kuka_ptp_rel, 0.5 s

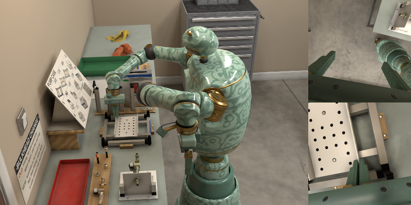R joints 90 46 -100 89 -98 73 -72, 522 -205 60, -1 34 -94, 100 -1 -2, 2. L joints 121 11 63 99 13 135 10, 229 579 386, 0 0 -100, 0 -100 0, 110. Torso joints 313. Base. Camera 361 1513 1187, -3 -85 -52, -100 5 -3

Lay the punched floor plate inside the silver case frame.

R: PTP_REL {A1 -1.51, A2 -0.40, A3 0.12, A4 -1.12, A5 0.32, A6 -1.29, A7 -0.57}
R: GRIP(0.4)
